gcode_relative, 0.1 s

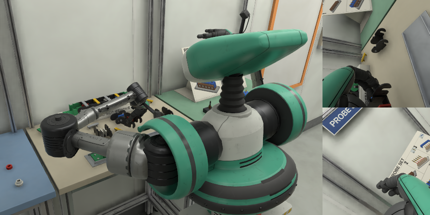R 476 -289 1298, 85 52 -9, 52 -85 -5, 96, tips 15 -12 123, 21 106 124, 4 106 125, -13 107 122, -28 104 102. L 539 9 966, 48 22 -85, -42 91 0, 48, tips 15 -14 124, 24 -77 125, 6 -77 125, -10 -42 56, -22 -42 51. Base. Camera -386 555 1562, 72 -53 -45, -58 -81 4

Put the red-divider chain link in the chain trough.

T2 G91 G1 X-3.5 Y5.9 Z0.7 A0.1 B-0.1 C-6.5 S33.5
